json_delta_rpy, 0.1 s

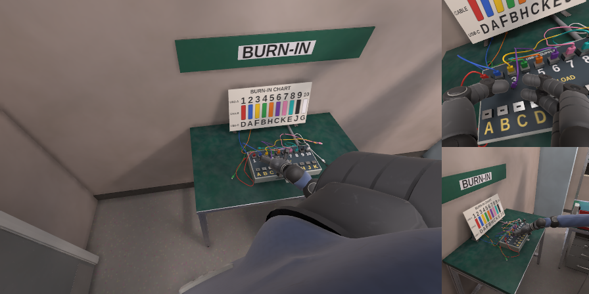R 483 -631 87, 71 -32 -63, -60 -74 -30, 22, tips 0 -23 159, 15 22 160, -15 21 160. Base. Head -35 50. Camera 113 -53 952, 53 -36 -77, -57 -82 0

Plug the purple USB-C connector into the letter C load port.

{"arm": {"position": {"x": 1.6, "y": -1.1, "z": -1.7}, "rotation": {"roll": -0.2, "pitch": -0.8, "yaw": -0.8}}}
